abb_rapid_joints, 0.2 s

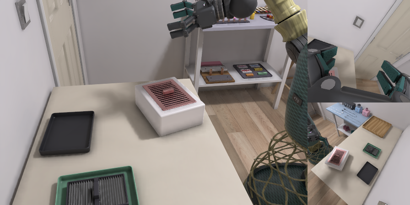R joints 148 30 60 127 61 87 96, 683 -91 1114, 91 -29 -29, -23 -94 23, 112. Torso joints 394. Camera 843 818 1392, -9 -83 -55, -99 11 0
MoveAbsJ [148.5,30.5,60.3,127.5,61.1,86.6,96.5], vmax, fine, tool0;
g_MoveTo 111.9;
Set_torso [394.2];

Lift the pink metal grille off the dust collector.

MoveAbsJ [146.3,32.3,62.0,127.4,64.6,80.5,92.2], vmax, fine, tool0;
